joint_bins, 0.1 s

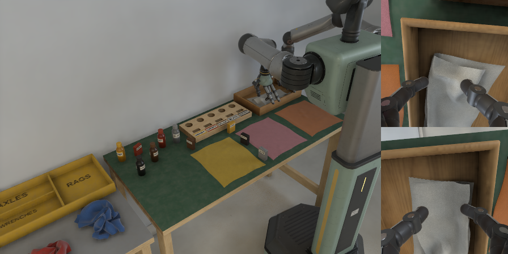R joints 98 23 -126 77 -59 15 -42, 611 -196 75, 0 0 -100, -99 -14 0, 45, tips 0 -32 145, 23 103 129, 0 30 147, -23 102 129. L joints 93 1 -116 71 -67 10 -10, 570 -8 77, 1 1 -100, 99 15 1, 44, tips 0 32 145, 23 -103 129, 0 -30 147, -23 -103 129. Torso joints 773. Base. Camera -824 1104 1083, 75 -34 -57, -45 -89 -6

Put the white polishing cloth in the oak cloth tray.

129 129 128 129 128 128 128 90 128 128 128 128 128 128 128 128 128 128 128 128 128 128 128 127 127 128 129 88 128 128 128 128 128 128 128 129 128 128 128 128 128 128 128 128
